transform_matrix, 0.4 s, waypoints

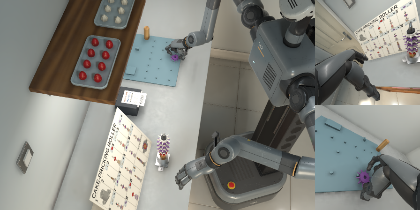R 337 -492 820, 1 0 -100, 58 -82 1, 25, tips 17 18 107, 26 74 109, 6 44 75, -13 40 67. L 530 301 1049, 1 0 -100, -100 0 -1, 96, tips 17 13 122, 29 -106 123, 6 -107 125, -18 -107 121. Base. Camera 841 835 2437, -16 -53 -83, -96 28 1
right matrix: 0.817 0.576 0.014 0.337 0.576 -0.818 0.000 -0.492 0.011 0.008 -1.000 0.820; gripper: 0.025; thumb: 0.017 0.018 0.107; index: 0.026 0.074 0.109; middle: 0.006 0.044 0.075; ring: -0.013 0.040 0.067
left matrix: 0.000 -1.000 0.008 0.530 -1.000 0.000 0.003 0.301 -0.003 -0.008 -1.000 1.049; gripper: 0.096; thumb: 0.017 0.013 0.122; index: 0.029 -0.106 0.123; middle: 0.006 -0.107 0.125; ring: -0.018 -0.107 0.121
base: 0.000 0.000 0.000

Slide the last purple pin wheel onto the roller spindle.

right matrix: 0.820 0.572 0.014 0.337 0.572 -0.820 -0.001 -0.492 0.011 0.009 -1.000 0.812; gripper: 0.016; thumb: 0.017 0.023 0.107; index: 0.025 0.067 0.109; middle: 0.006 0.044 0.074; ring: -0.013 0.040 0.066
